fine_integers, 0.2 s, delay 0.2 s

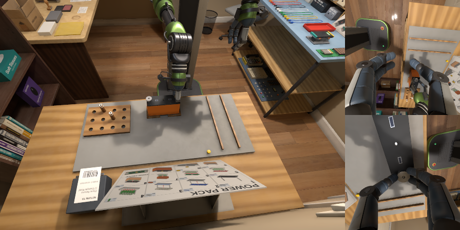R 578 -152 126, -3 0 -100, -100 9 3, 19, tips 0 -18 145, 12 17 146, -12 19 147. L 454 104 306, 0 -1 -100, 100 0 0, 30, tips 0 24 145, 12 -23 146, -12 -23 147. Base. Camera 1040 -245 688, -54 9 -84, 11 99 3
57770,-15189,12599,21017,-23067,-390,1873,0,-1785,14489,1152,1701,14616,-1151,1894,14685,45447,10371,30611,22170,22145,-148,2962,0,2394,14499,1151,-2251,14649,-1151,-2305,14659,0,0,0

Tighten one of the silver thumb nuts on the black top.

57704,-15341,12609,13028,-28434,-530,397,0,-1602,14396,1152,1504,14517,-1152,1395,14479,45473,10362,30604,22176,22151,-149,2973,0,2313,14491,1152,-2223,14641,-1151,-2316,14653,9,-4,0
